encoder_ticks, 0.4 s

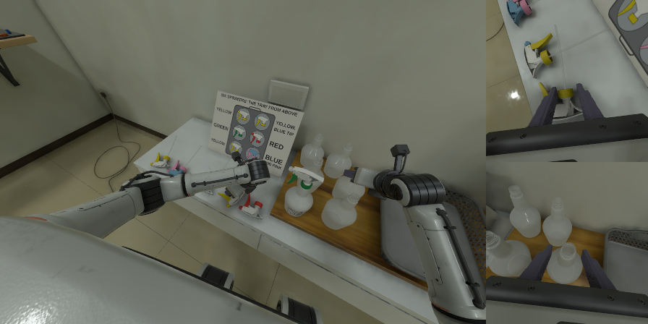R joints 21 23 -18 106 12 -76 25, 607 -253 531, 71 -2 -70, -3 -100 -1, 66. L joints 44 19 -68 85 22 -104 120, 490 191 398, 21 44 -88, 91 -42 1, 44. Torso joints 28. Base. Camera 145 25 995, 63 21 -74, 32 -95 0
2290,2310,1843,3253,2182,1182,2332,66,2549,2262,1277,3013,2299,863,3412,44,28,0,0,2048

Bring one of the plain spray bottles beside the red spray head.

2290,2309,1842,3249,2181,1187,2332,66,2562,2230,1227,2980,2257,835,3443,44,28,0,0,2048
